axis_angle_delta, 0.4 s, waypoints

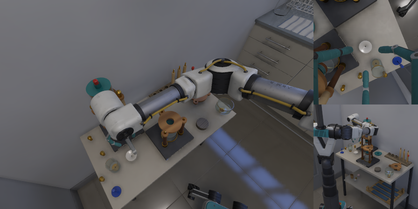R 623 -115 194, -1 0 -100, 0 100 0, 66, tips 0 -39 199, 34 20 199, -35 20 199. Base. Camera 395 33 835, 26 -50 -83, -92 -40 -4

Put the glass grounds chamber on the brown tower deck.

position: 6.1 8.8 -4.4; rotation: 0.04 -1.00 0.08 0.6; gripper: 6.9; thumb: 0.0 -0.2 0.1; index: 0.2 0.1 0.1; middle: -0.1 0.0 0.1
base: 0.0 0.0 0.0
